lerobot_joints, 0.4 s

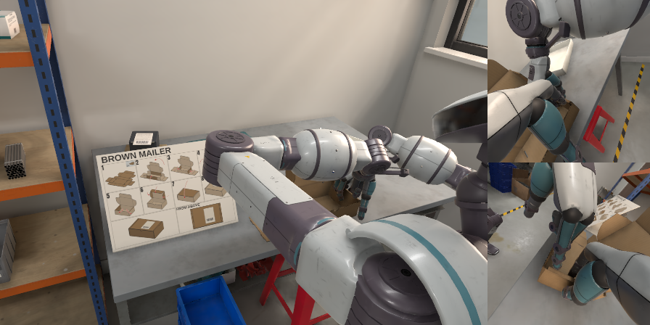R joints 77 52 -45 95 94 -81 -55, 702 -265 50, 0 -4 -100, 5 100 -4, 2, tips 21 44 153, 23 78 155, 9 54 88. L joints 118 13 -97 110 57 -72 72, 591 -222 101, -9 6 -99, -84 52 11, 84, tips 21 14 152, 22 -128 153, 8 -54 93. Torso joints 419. Base. Camera -126 542 800, 79 -35 -51, -38 -92 6
{"right_j1.pos": 76.8, "right_j2.pos": 51.6, "right_j3.pos": -45.2, "right_j4.pos": 95.2, "right_j5.pos": 94.2, "right_j6.pos": -81.0, "right_j7.pos": -55.3, "right_grip.pos": 1, "right_thumb_x.pos": 21.1, "right_thumb_y.pos": 43.9, "right_thumb_z.pos": 153.5, "right_index_x.pos": 23.4, "right_index_y.pos": 78.0, "right_index_z.pos": 154.7, "right_middle_x.pos": 8.6, "right_middle_y.pos": 54.0, "right_middle_z.pos": 88.5, "left_j1.pos": 117.6, "left_j2.pos": 12.8, "left_j3.pos": -97.2, "left_j4.pos": 110.3, "left_j5.pos": 57.1, "left_j6.pos": -72.2, "left_j7.pos": 72.3, "left_grip.pos": 71, "left_thumb_x.pos": 21.3, "left_thumb_y.pos": 13.6, "left_thumb_z.pos": 151.8, "left_index_x.pos": 22.0, "left_index_y.pos": -127.5, "left_index_z.pos": 153.5, "left_middle_x.pos": 8.3, "left_middle_y.pos": -54.4, "left_middle_z.pos": 93.4, "t1.pos": 419.2, "forward.pos": 0.0, "left.pos": 0.0, "turn_left.pos": 0.0}

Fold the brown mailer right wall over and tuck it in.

{"right_j1.pos": 80.2, "right_j2.pos": 49.5, "right_j3.pos": -49.5, "right_j4.pos": 95.1, "right_j5.pos": 87.1, "right_j6.pos": -85.1, "right_j7.pos": -51.6, "right_grip.pos": 1, "right_thumb_x.pos": 21.1, "right_thumb_y.pos": 44.6, "right_thumb_z.pos": 153.3, "right_index_x.pos": 23.4, "right_index_y.pos": 76.5, "right_index_z.pos": 155.2, "right_middle_x.pos": 8.4, "right_middle_y.pos": 54.5, "right_middle_z.pos": 91.3, "left_j1.pos": 117.6, "left_j2.pos": 12.8, "left_j3.pos": -97.2, "left_j4.pos": 110.0, "left_j5.pos": 57.2, "left_j6.pos": -72.1, "left_j7.pos": 72.1, "left_grip.pos": 71, "left_thumb_x.pos": 21.2, "left_thumb_y.pos": 13.6, "left_thumb_z.pos": 151.8, "left_index_x.pos": 21.9, "left_index_y.pos": -129.5, "left_index_z.pos": 153.2, "left_middle_x.pos": 8.2, "left_middle_y.pos": -54.4, "left_middle_z.pos": 93.3, "t1.pos": 418.9, "forward.pos": 0.1, "left.pos": 0.0, "turn_left.pos": 0.0}
